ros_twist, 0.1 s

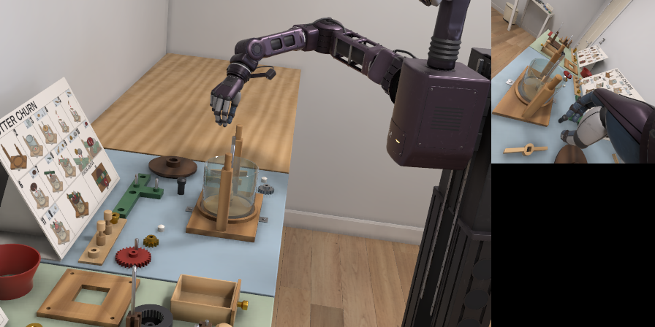R 506 -203 183, 5 6 -100, 55 83 8, 21, tips 12 23 105, 20 56 105, 5 56 105, -8 34 56, -18 33 50. Base. Camera 606 1352 710, -10 -92 -38, -99 6 10

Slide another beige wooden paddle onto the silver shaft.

twist: {linear: {x: 0.009, y: -0.065, z: -0.132}, angular: {x: -0.07, y: 0.00, z: 0.71}}
gripper: {position: 0.021}
thumb: {thumb_x: 0.000, thumb_y: 0.000, thumb_z: 0.000}
index: {index_x: 0.000, index_y: 0.000, index_z: 0.000}
middle: {middle_x: 0.000, middle_y: 0.000, middle_z: 0.000}
ring: {ring_x: 0.000, ring_y: 0.000, ring_z: 0.000}
little: {little_x: 0.000, little_y: 0.000, little_z: 0.000}
cmd_vel: {linear: {x: 0.000, y: 0.000}, angular: {z: 0.00}}
